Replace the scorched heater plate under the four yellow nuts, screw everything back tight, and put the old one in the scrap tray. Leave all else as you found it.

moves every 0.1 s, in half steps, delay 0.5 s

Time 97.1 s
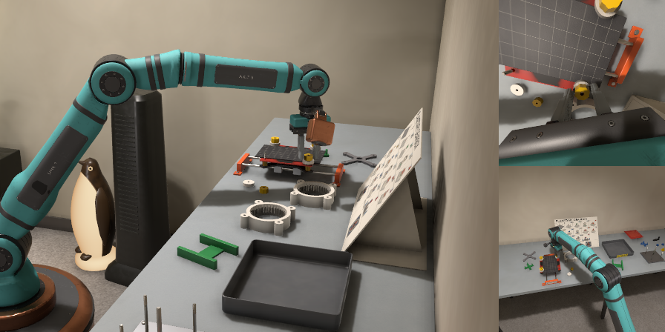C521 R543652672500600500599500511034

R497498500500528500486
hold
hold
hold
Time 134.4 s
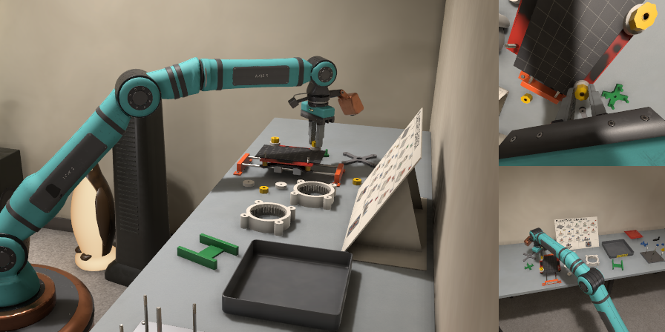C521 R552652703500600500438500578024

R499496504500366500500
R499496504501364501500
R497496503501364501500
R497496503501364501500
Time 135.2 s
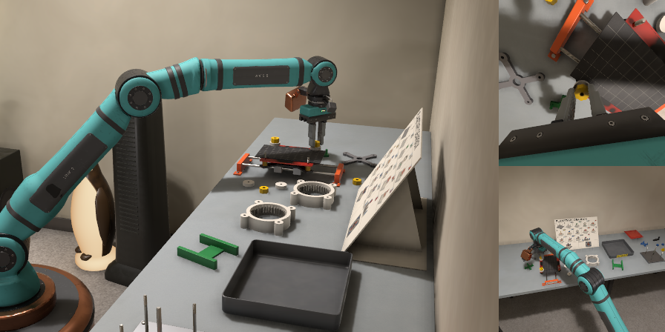C521 R552652703500600500424500435024

R496496502500482500510
hold
hold
R497498500500500500500
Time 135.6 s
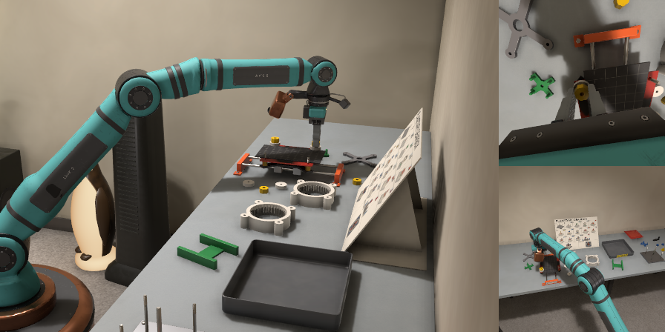C521 R552652703500600500488500401024

hold
R499498499500528500500
R499496499500572500500
R499496499500612500500
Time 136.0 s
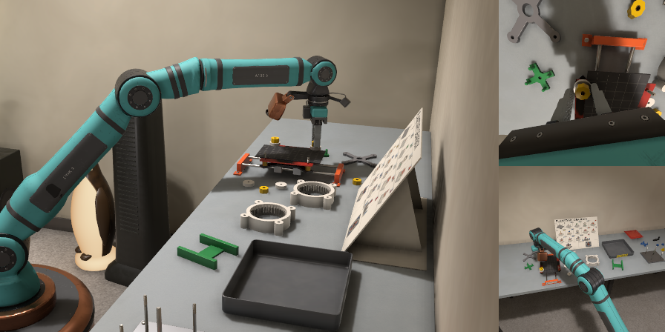C521 R552652704500600500502500400034

R499496499500630500500
R499498499500636500500
R499498499501636499500
R497498500501636499500
R497496500501636499500
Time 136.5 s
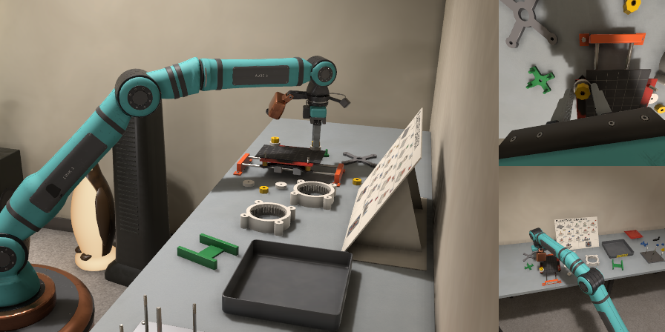C521 R552652704500600500488500401034

R497496500501636499500
R499498499501636499500
R499498499500636500500
R499496499500636500500
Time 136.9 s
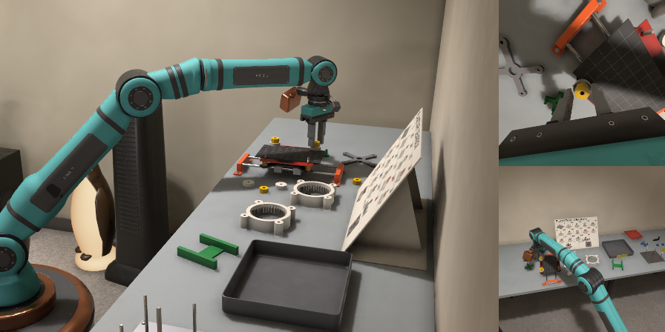C521 R552652704500600499421499438034

R499496499500636500500
R499496499501636499500
R497496500500636497500
R497498500499636499500
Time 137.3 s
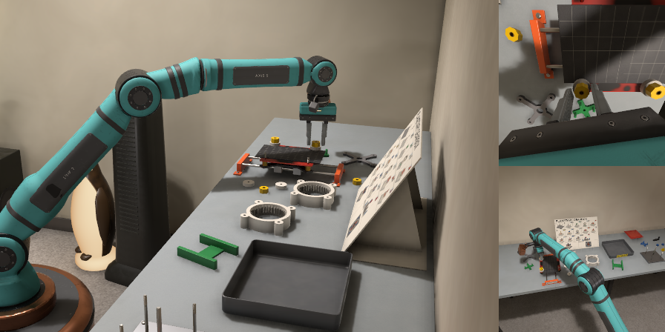C521 R552652704500600500401500514034

R497498500500636500500
R499498499500636500500
R499496499500636500500
R499496499500636500500
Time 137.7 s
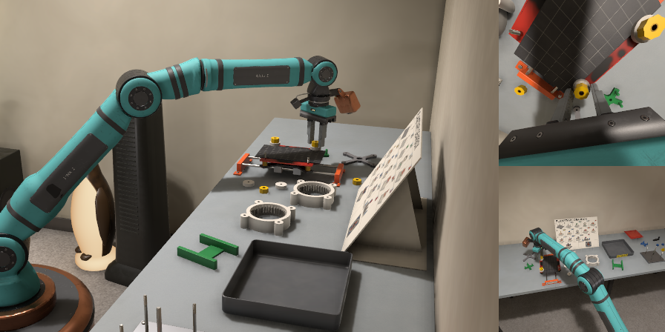C521 R552652704500600500442500581034

R499498501500636500500
R499498499500636500500
R497498500499636501500
R499496499499636501500
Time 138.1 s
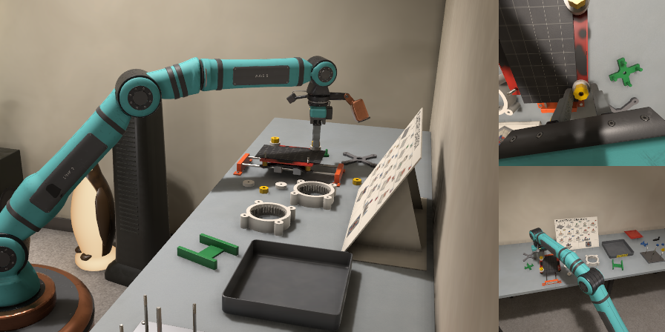C521 R552652704500600500518500598034

R497496500499636501500
R499496499500636500500
R497498500500636500500
R499498499500620500500
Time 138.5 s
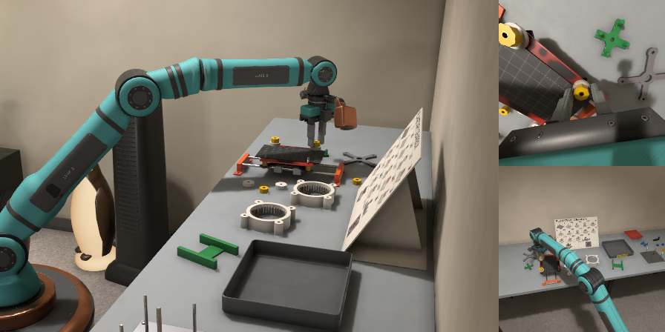C521 R552652704500600500583500555034

R499498499500578500500
R499498499500536500486
hold
hold
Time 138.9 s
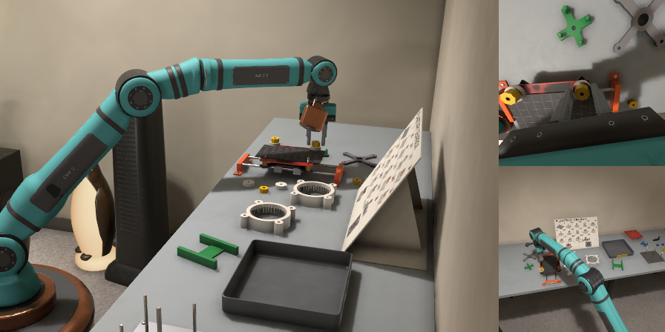C521 R552652704500600500598500478034

hold
hold
R497496500501500501494
hold
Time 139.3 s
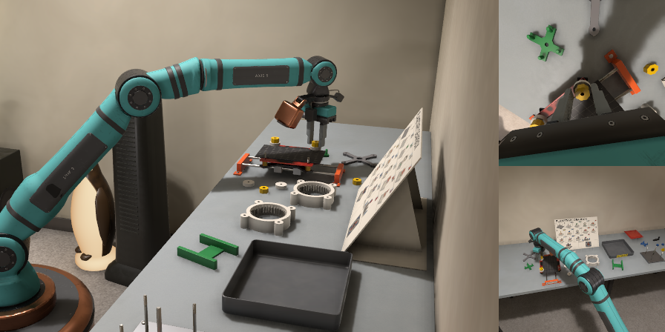C521 R552652704500600500572500431033

hold
R497496500500454500500
R497496500500408500500
R497496500500370500500
R497496500500360500500
R497496500500358500500
R497496500500358500500
R499496499500360500500
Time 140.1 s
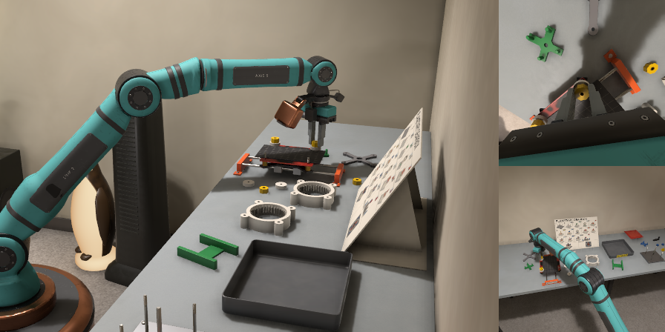C521 R552652704500600500574500433024

R500496500500360500500
R500496500500360500500
R500496500500360500500
R500496500500360500500
